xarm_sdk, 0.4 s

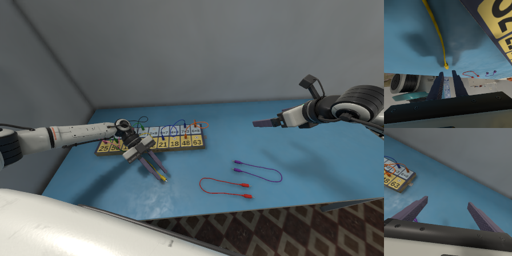R 594 -201 227, 61 24 -76, 54 -82 18, 128. L 330 203 41, -36 -74 -58, 90 -44 0, 27. Base. Head 14 48. Camera 146 19 589, 65 16 -74, 24 -97 0
right.set_servo_cartesian([593.9, -201.0, 227.5, 166.8, -38.9, 41.7])
right.set_gripper_position(850)
left.set_servo_cartesian([330.3, 203.2, 41.1, 179.8, 54.8, 63.8])
left.set_gripper_position(178)
base.move(0.0, 0.0, 0.0)
head.move(14.1, 48.1)

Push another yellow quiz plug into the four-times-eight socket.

right.set_servo_cartesian([593.9, -200.9, 227.3, 166.8, -38.8, 41.7])
left.set_servo_cartesian([328.7, 203.4, 18.4, 179.8, 54.6, 65.0])
base.move(-0.1, 0.0, 0.0)
